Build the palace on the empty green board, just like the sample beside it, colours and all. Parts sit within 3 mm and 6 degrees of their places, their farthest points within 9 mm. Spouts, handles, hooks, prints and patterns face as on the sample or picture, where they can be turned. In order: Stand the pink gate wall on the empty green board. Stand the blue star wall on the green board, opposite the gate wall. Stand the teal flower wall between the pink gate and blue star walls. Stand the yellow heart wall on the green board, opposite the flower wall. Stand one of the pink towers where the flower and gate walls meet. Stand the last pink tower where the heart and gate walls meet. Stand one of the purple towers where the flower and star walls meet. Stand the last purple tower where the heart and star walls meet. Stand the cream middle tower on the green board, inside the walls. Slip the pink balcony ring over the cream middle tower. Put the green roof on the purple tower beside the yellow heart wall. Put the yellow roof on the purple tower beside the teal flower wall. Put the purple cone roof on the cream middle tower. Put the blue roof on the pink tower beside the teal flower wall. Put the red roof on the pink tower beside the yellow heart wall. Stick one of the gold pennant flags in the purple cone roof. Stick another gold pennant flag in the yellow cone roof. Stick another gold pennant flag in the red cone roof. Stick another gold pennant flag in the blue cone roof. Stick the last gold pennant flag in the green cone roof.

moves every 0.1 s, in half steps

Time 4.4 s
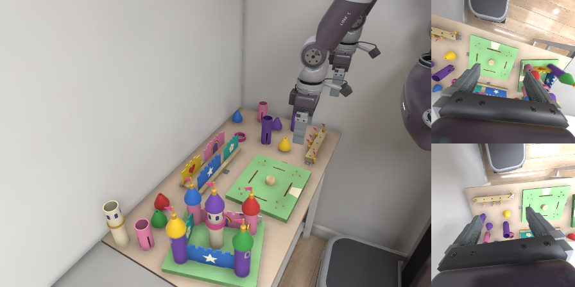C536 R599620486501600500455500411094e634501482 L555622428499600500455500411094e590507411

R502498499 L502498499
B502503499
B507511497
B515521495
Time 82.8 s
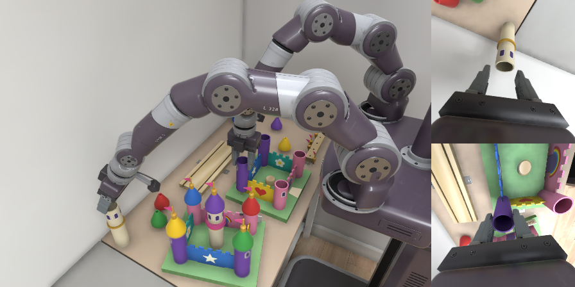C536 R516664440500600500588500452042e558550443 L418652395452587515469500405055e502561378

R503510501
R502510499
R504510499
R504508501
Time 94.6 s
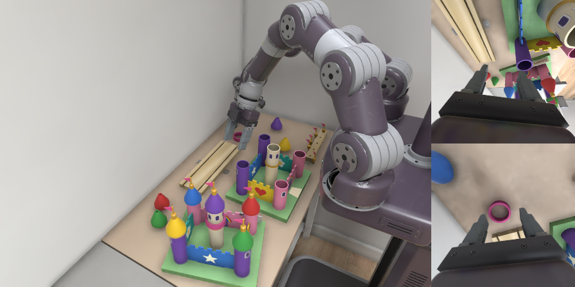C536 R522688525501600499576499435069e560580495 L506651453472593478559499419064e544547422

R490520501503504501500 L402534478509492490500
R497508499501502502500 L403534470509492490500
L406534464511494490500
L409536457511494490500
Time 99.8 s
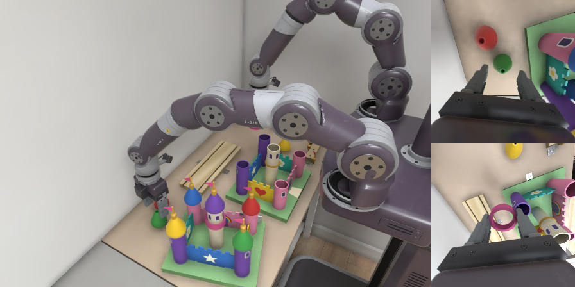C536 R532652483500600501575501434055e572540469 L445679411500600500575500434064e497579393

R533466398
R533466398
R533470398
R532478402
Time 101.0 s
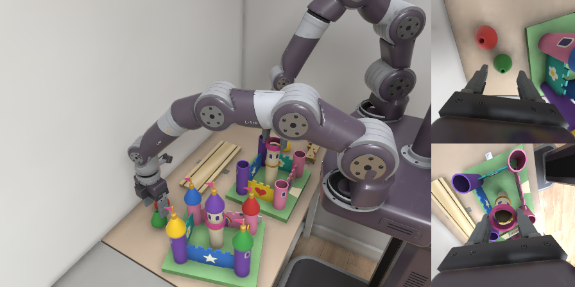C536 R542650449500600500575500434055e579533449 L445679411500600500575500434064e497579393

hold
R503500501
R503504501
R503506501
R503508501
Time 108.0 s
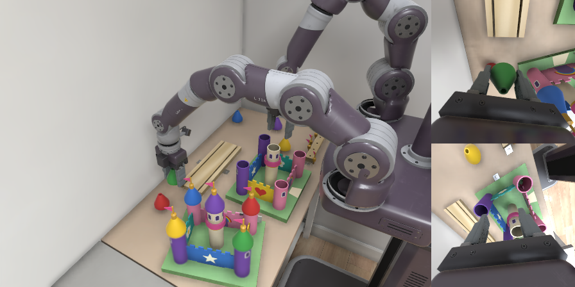C536 R550650467500600499563500422064e584531457 L461669436499600500575500434052e506570406

R540544588502524499500 L579462564
R538548588502524499500 L588462553
R538550588502524499500 L593462538
R538552586503524501500 L599462523
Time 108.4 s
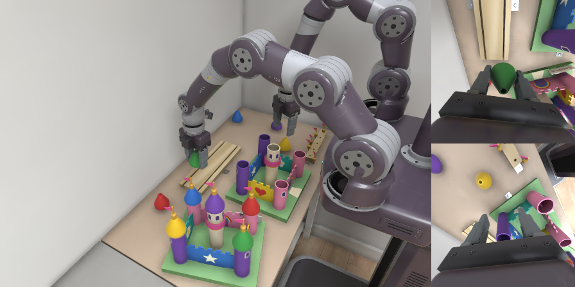C536 R558660486500600499548499412064e581537470 L480661446499600500575501434052e517558412

R536558583503522501500 L601464510
R535562579502522499500 L603466499
R531564566502518499500 L605472486
R523562549504514501500 L602480476
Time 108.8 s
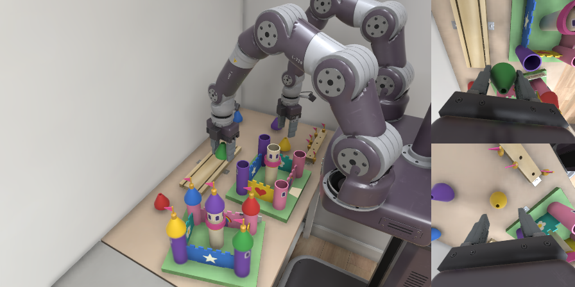C536 R565674501500600499534499406064e580548486 L502655445499600500575501434052e531546411

R514550529504508501500 L590492472
R508536510 L573504471
R503518503 L545516478
R500506500 L523520488
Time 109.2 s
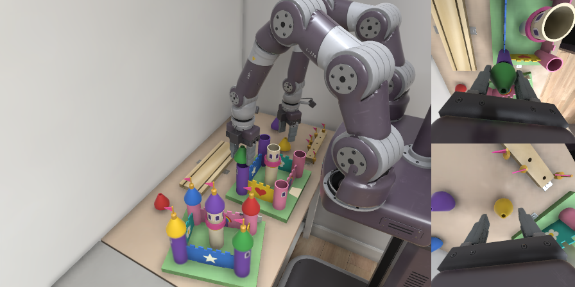C536 R566680504500600500532500405064e579555491 L515656440500600500575500434052e538541409

L508514493
L503504497
hold
hold
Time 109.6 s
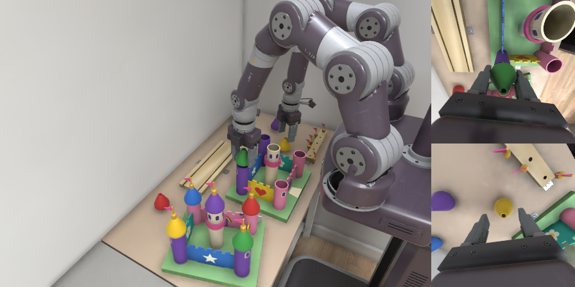C536 R566681504500600500532500405064e578555491 L516658440500600500575500434051e538542410

hold
hold
L499500498
R499498498
hold
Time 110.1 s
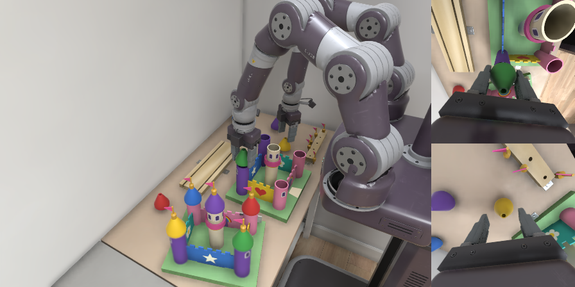C536 R566681504500600500532500405064e578555491 L515658440500600500575500434051e538542410

hold
R501498497
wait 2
L501502496
L501506496
L501508497
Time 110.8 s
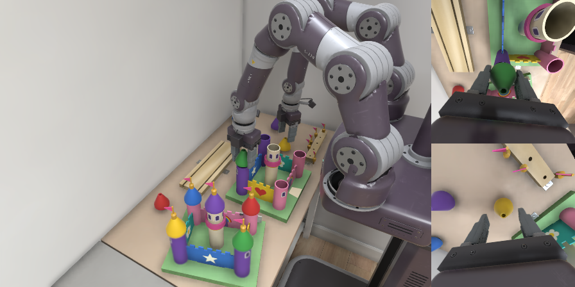C536 R566681504500600500532500405064e578555491 L515659440500600500575500434051e538542410

L501510497
L501510497
L501510497
L501508497
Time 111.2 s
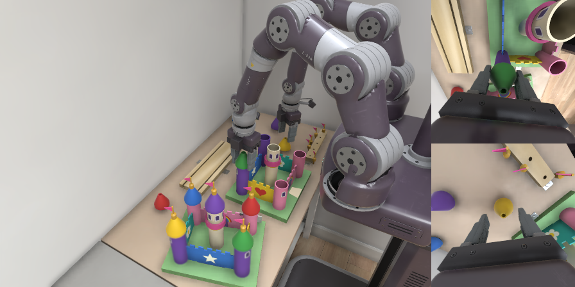C536 R566681504500600500532500405064e578555491 L515661440500600500575500434051e537544411

hold
L501502497
hold
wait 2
R501518497
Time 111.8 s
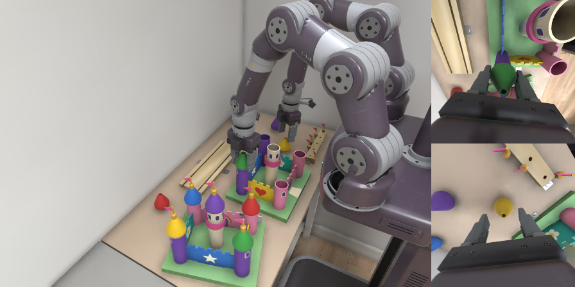C536 R566681504500600500532500405064e578555491 L515662440500600500575500434052e537544412

R499542498
R499554498 L501498497
R499554498
R502542499
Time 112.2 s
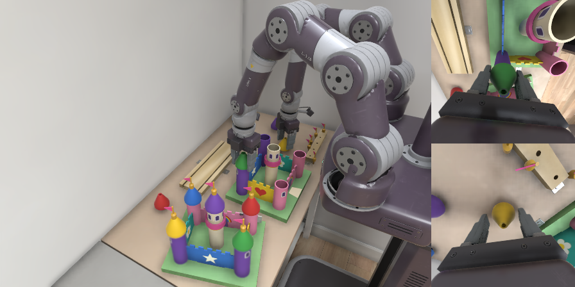C536 R566692504500600500532500405064e575565494 L515662440500600500575500434052e537544412

R502528499
R501512497
hold
R501498497
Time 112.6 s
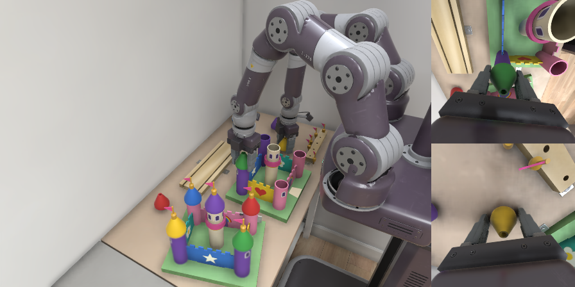C536 R566696503500600500532500405064e574569495 L515662440500600500575500434052e537544412

R501498497500502500483 L499498498500500500513
hold
R502498499500500500500
hold
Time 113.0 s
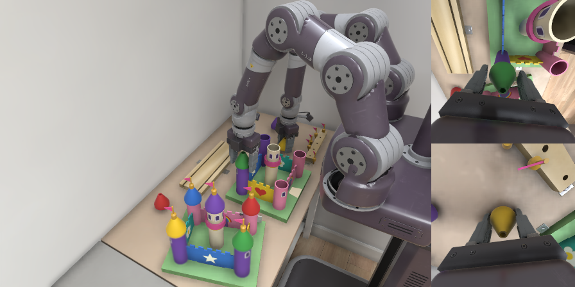C536 R566696503500600500532500405051e574569495 L515662440500600500575500434065e537544412

hold
R499498498500500500495
hold
hold
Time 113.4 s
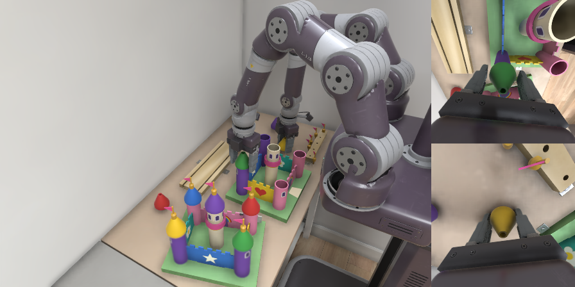C536 R566696504500600500532500405051e574569495 L515662440500600500575500434065e537544412

hold
R501474497 L502478499
R501446497 L501456497
R498420494 L498444494
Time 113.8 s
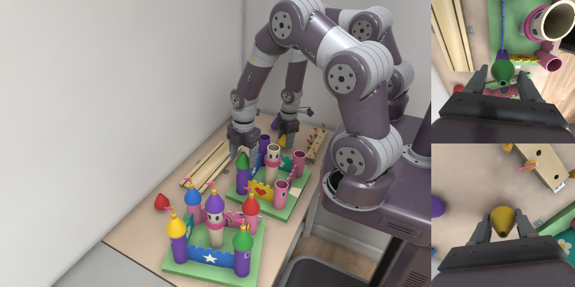C536 R566688503500600500532500405051e575564494 L515656440500600500575500434065e538541410

R494402489 L490444489
R488394483 L470454474
R482398477 L449468460
R473412471 L430484448
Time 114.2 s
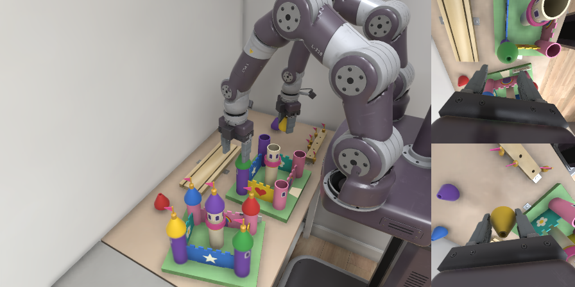C536 R562666500500600501532501405051e581545484 L507647434500600500575500434065e538536403

R467426465 L421496440
R462444458 L426506443
R455460450 L439514451
R444474441 L459522467
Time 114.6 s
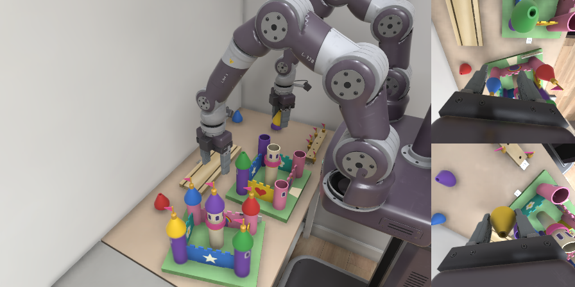C536 R553656491500600501532501405051e582537474 L492649423500600500575500434065e529538397

R435486433 L480522484
R437498433 L494514494
R446506440 L499504498
R463514460
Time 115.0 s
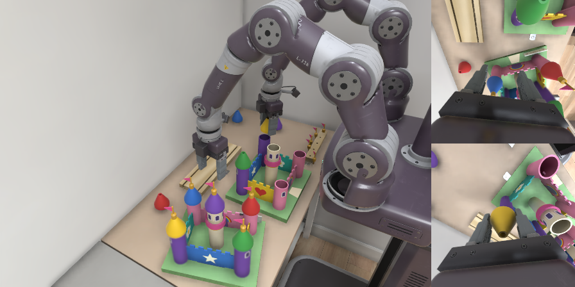C536 R541656478501600501532501405051e575538466 L490652422500600500575500434065e526540397

R482520479 L502498499
R495514491
hold
hold
hold
